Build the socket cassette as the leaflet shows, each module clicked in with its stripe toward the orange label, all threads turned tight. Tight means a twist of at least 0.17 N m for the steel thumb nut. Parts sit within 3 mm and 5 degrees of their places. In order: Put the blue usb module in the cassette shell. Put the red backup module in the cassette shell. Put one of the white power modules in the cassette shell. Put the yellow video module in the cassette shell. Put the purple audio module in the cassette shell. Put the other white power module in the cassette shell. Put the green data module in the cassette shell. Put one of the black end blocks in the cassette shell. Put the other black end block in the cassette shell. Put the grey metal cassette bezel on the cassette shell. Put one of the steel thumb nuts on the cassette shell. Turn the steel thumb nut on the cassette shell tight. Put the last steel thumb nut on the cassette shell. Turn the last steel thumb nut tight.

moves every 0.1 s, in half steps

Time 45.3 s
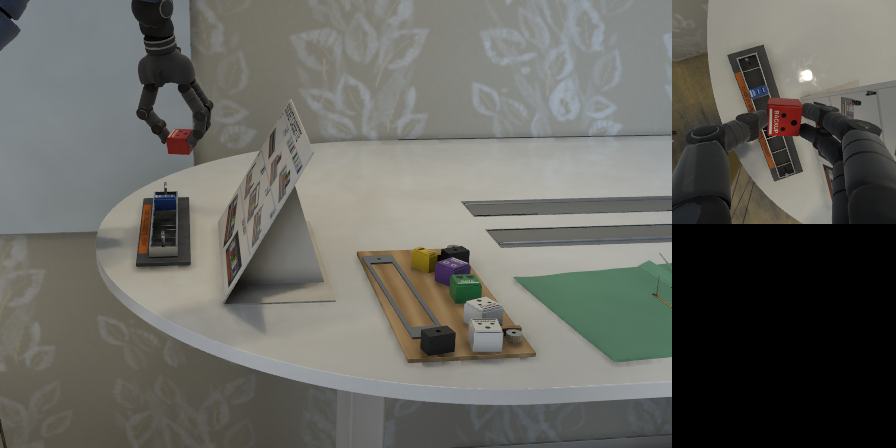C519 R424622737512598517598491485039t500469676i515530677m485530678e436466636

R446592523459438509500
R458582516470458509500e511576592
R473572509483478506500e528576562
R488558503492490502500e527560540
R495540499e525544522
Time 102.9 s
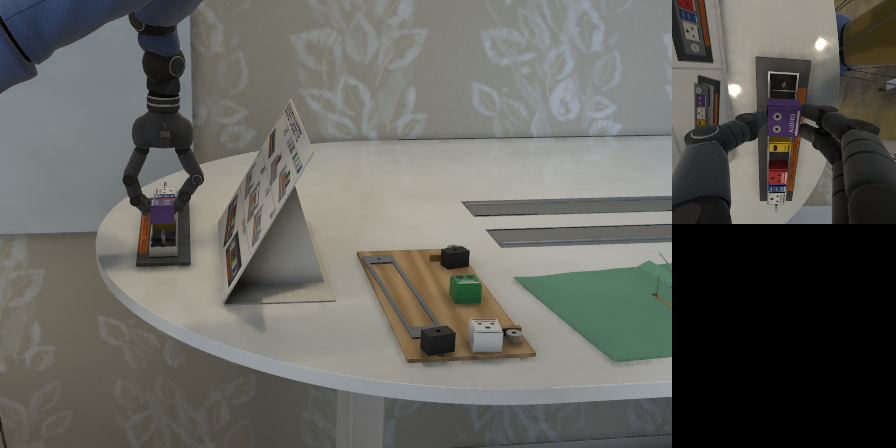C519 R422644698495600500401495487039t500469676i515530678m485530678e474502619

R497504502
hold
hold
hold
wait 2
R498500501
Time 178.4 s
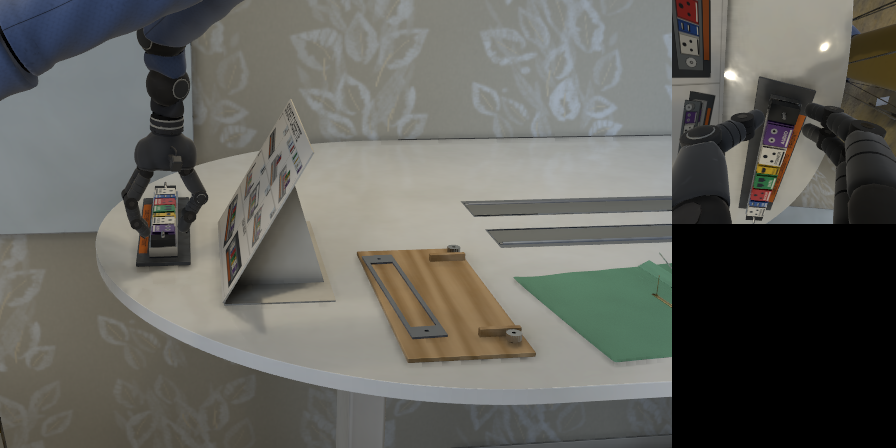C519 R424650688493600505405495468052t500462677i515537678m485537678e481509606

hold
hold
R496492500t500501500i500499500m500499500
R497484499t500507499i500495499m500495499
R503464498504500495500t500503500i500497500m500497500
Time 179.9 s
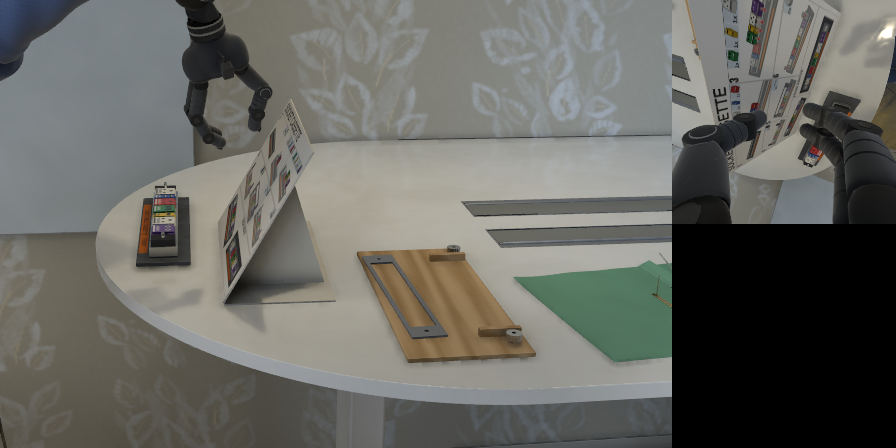C519 R462598673522593528408529475045t500466676i515534679m485533678e466485552

R599416463499506487500e471490424
R604426463497506488500e476498437
R610436462496506489500e482502448
R616456460496506489500e491510459
R621478457494506490500e502518468
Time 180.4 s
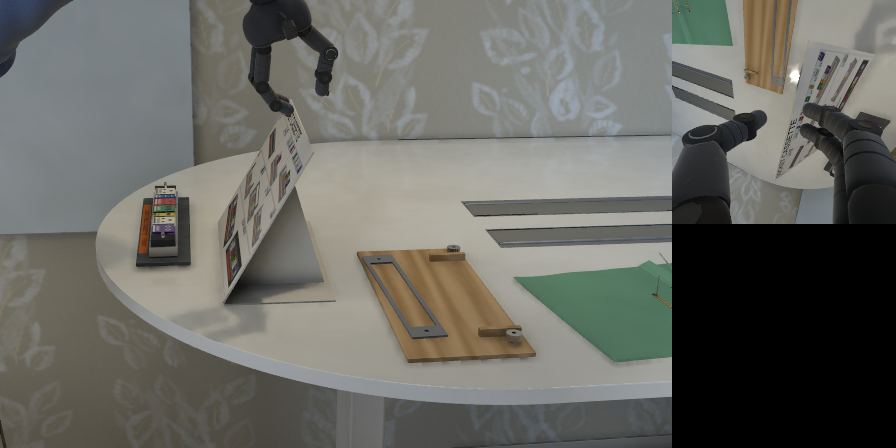C519 R492582662531592525410537479045t500466676i515534679m485533678e460484535

R623504456492506491500e511526479
R621526457491506496500e521534492
R614552461486506508500e532538514
R604574467482506520500e543538540
R586596476479506531500e553542568
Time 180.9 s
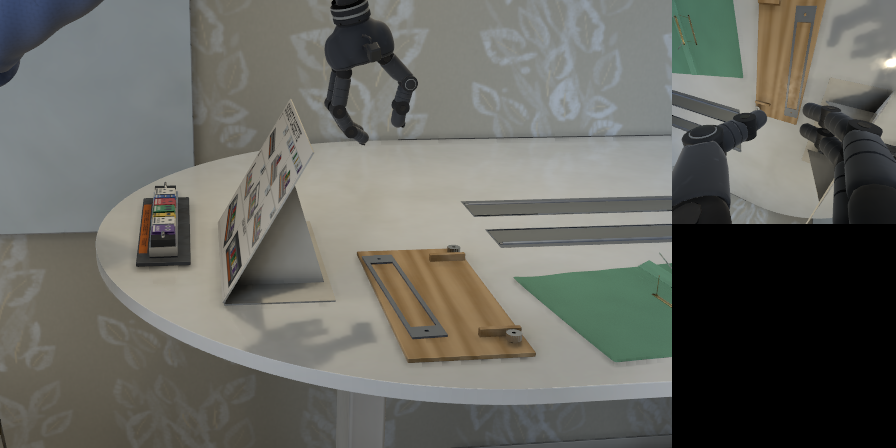C519 R522595650523596513406525479045t500466676i515534679m485533678e466491536

R567614483479504538500e560548588
R543626490481504535500e559558586
R524632493486504527500e553568573
R509632495492504514500e545572548
R501626497496502505500e540572527
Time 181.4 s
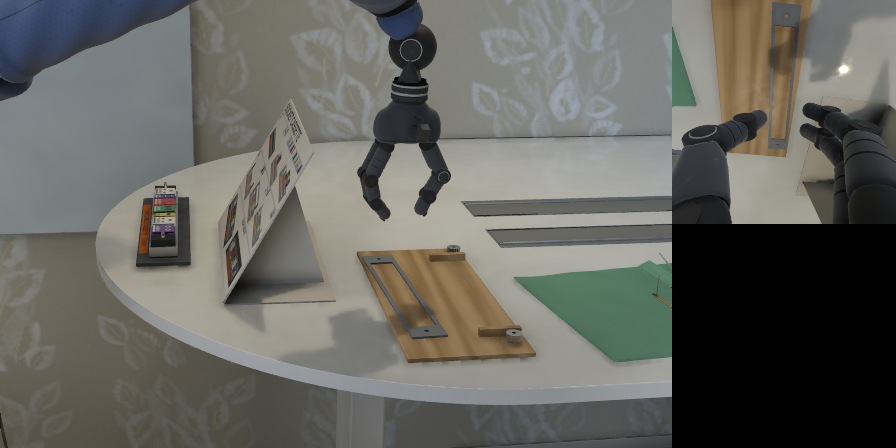C519 R531630647498600500402498481045t500466676i515534679m485533678e480506555

R497612499499502498500e538582510
R496596500e536588497
R497572502
R497548502
R495524503
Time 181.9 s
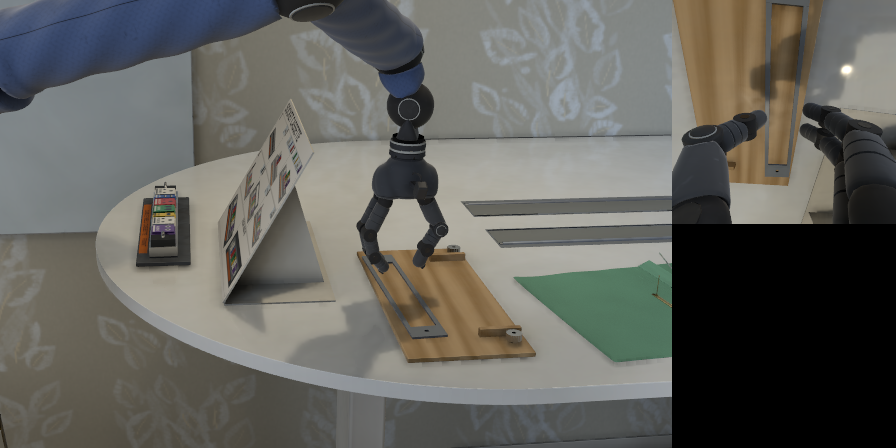C519 R531651647498600499402498481045t500466676i515534679m485533678e487522556

R495508503
R495500503
hold
hold
hold
R499500498
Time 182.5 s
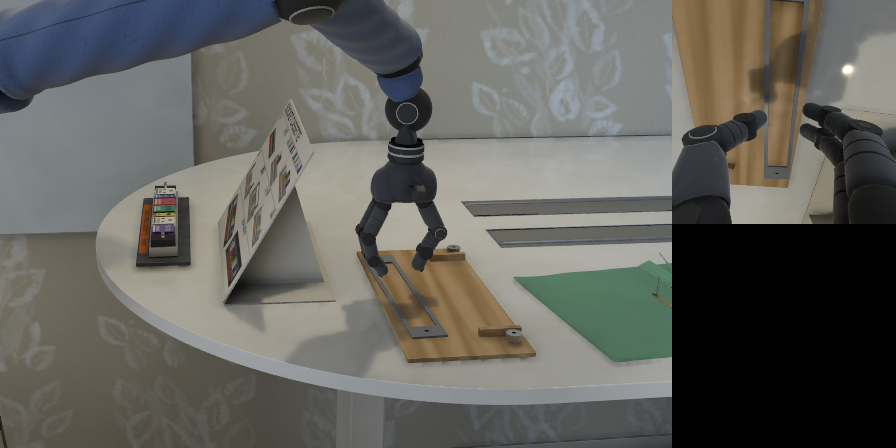C519 R531652647498600500402498481045t500466676i515534679m485533678e488523556

R501506497
R499518498
R497528502
R497534502500502500500
R498534501e511538503
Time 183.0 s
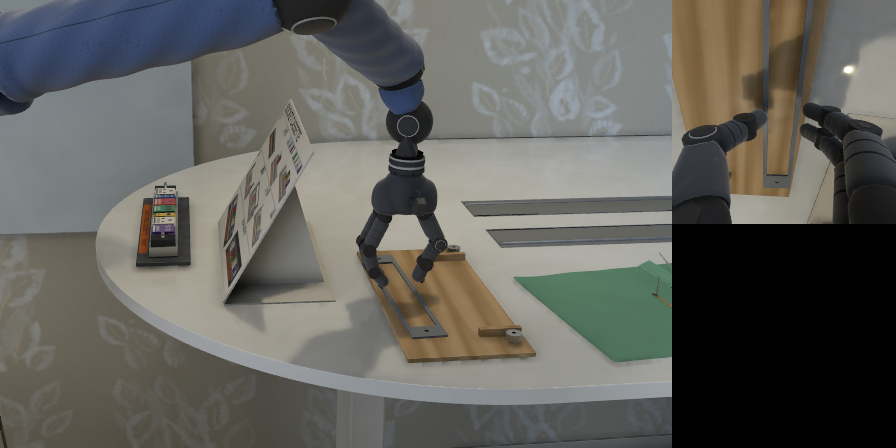C519 R531658647498600500402498482045t500466676i515534679m485533678e489527557

R497524499500500500500e510542494
R496512500e509536495
Re505520497
hold
Rt500499501
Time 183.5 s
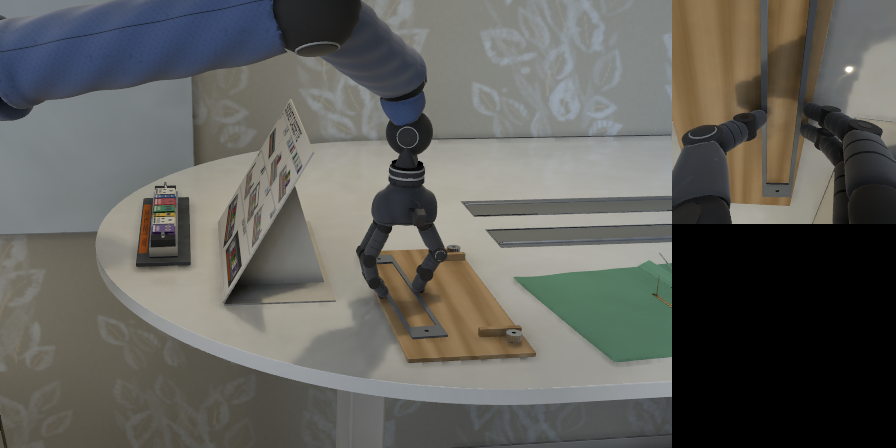C519 R531661647498600500402498482046t500466676i515534679m485533678e490533555

hold
Rt500503500i500495499m500497500
Rt500505500i500494499m500496500
Rt500505500i500494500
Rt500505500i500495500m500496500
Rt500505500i500495500m500496500
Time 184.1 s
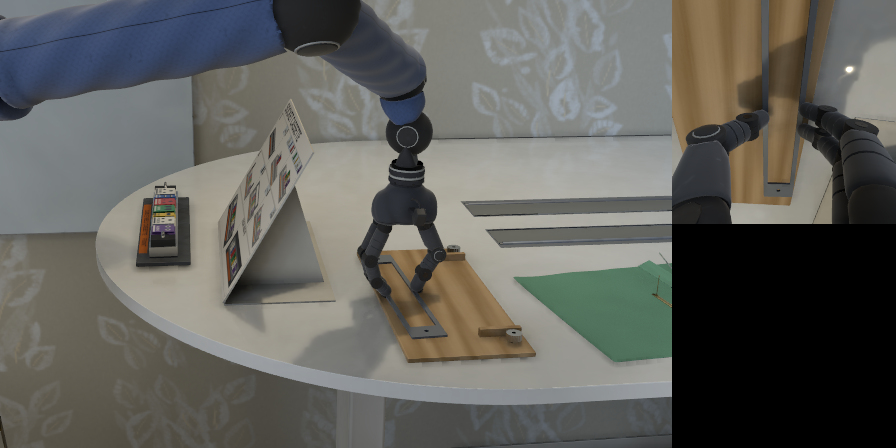C519 R531661647498600500402498482037t500470677i515529678m485529678e490533555

Rt500505500i500499500m500496501
Rt500505500m500501500
Rt500501500i500498500m500499500
Rt500504499i500495499m500496499
Rt500508497i500492498m500493498
Rt500510496i500490497m500492497
Rt500510497
Rm500492498
R497498499
R497494499
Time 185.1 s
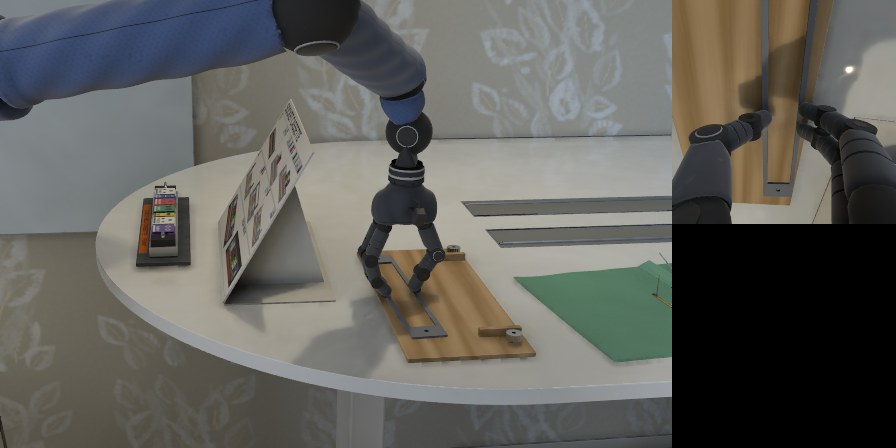C519 R531661647498600500402498482034t500472676i515528678m485528678e490533555

R497484499
R496474500
R497466502
R497466502
R497474502
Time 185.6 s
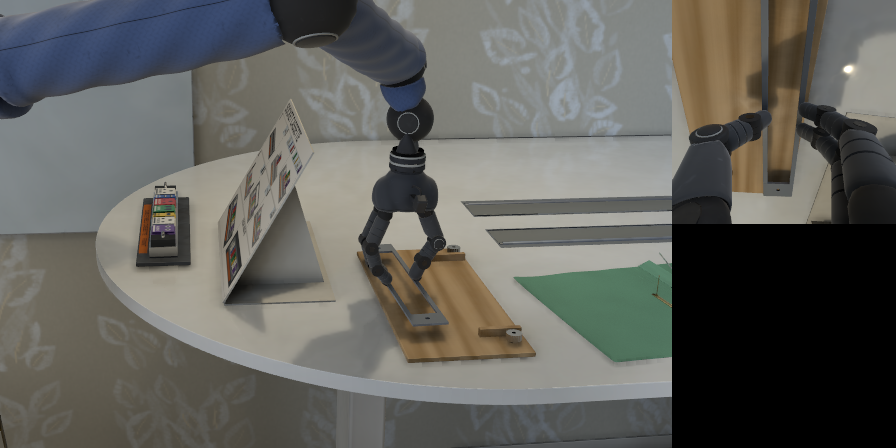C519 R531655646498600500402498482034t500472677i515528678m485528678e489530554

R497486502
hold
hold
hold
hold
R496490500
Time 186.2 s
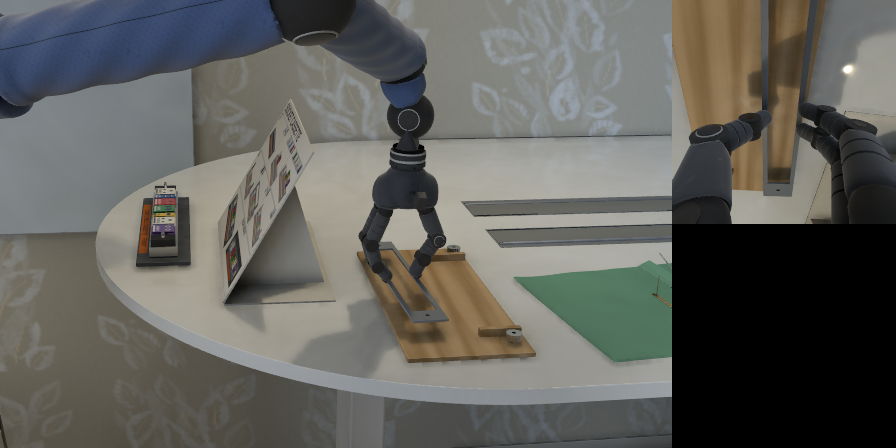C519 R531654647498600500402498482034t500472677i515528678m485528678e489529554

R496484500
R496466500
R496446500501500497500
R497418502502500487500e482458478
R494398501504502476500e474446464
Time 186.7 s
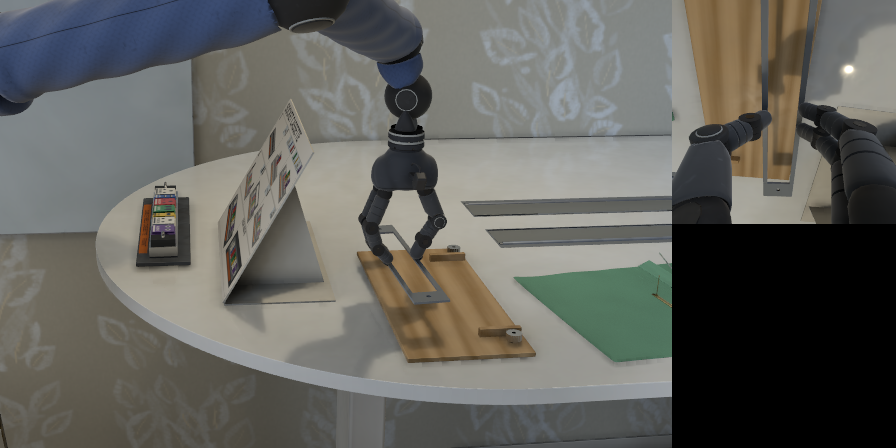C519 R531643646502600500402502482034t500472677i515528678m485528678e487523551

R489384502506502464500e467442450
R485380502508500455500e464444445
R481382507508500455500e464446456
R477384512507502461500e467448469
R469388521505502474500e470448490
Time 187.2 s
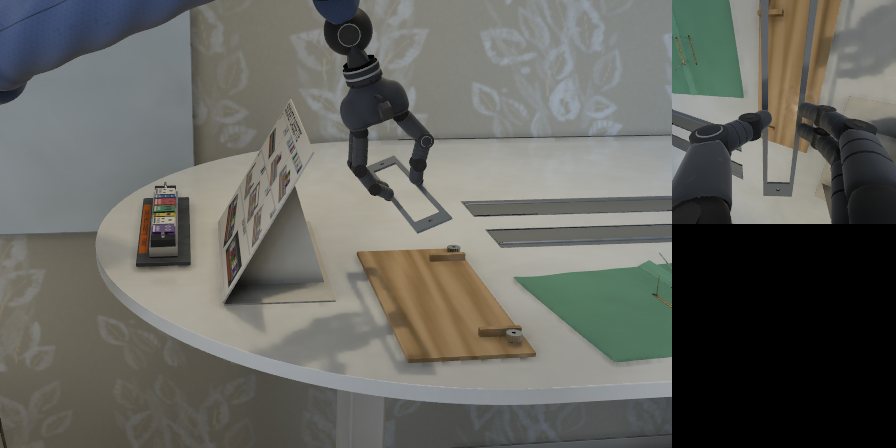C519 R529612648538592507409538484034t500472677i515528678m485528678e477507540

R459394529502500487500e474446507
R444402539e477446523
R433414548498502501500e481448535
R421428555499502505500e484450547
R412444560e482448555
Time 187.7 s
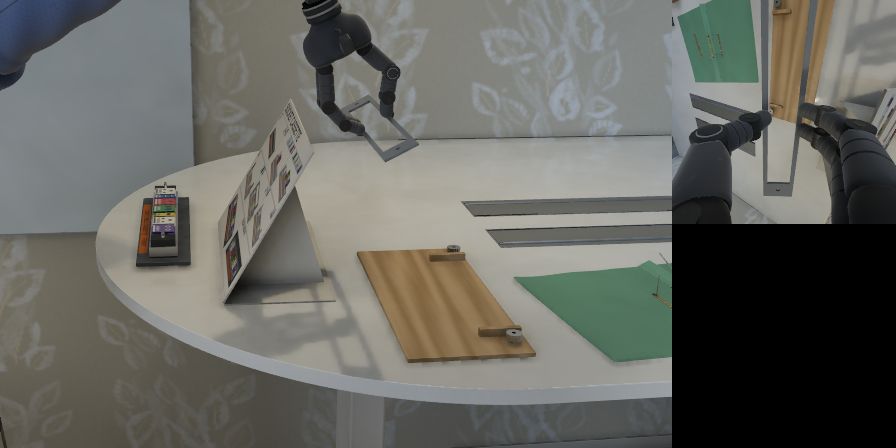C519 R514588658542590508411543486034t500472677i515528678m485528678e470492547

R407460566499500505500e458418570
R401470569498500508500e442404577
R399480568498502508500e457430575
R399490568500502507500e473460572
R405504567500500507500e467456576
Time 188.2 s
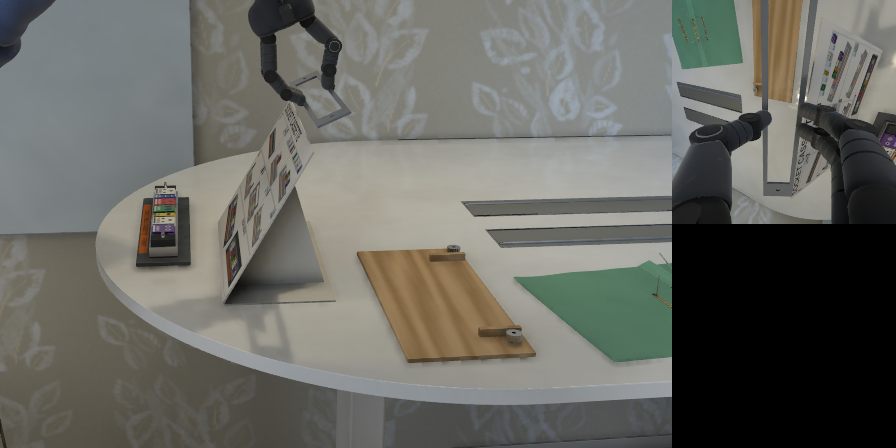C519 R490582676538592506409539487034t500472677i515528678m485528678e459472567

R405514567498500508500e469462580
R402518566500500507500e484482582
R402526566500500507500e498500578
R407534566500500507500e502508581
R408540565499500510500e502514585
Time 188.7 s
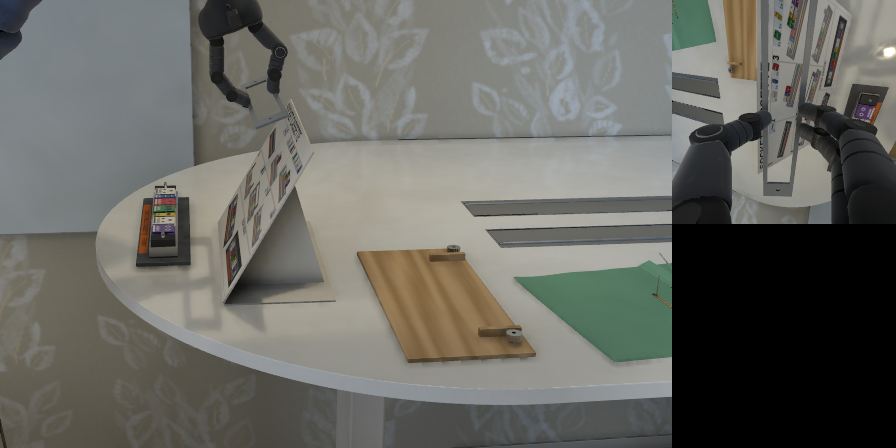C519 R465588694533594505407534487034t500472677i515528678m485528678e453466590

R409544562e502518585
R411548561500500507500e503522587
R411554561500500512500e507530585
R414556559499500514500
R419560556498500520500
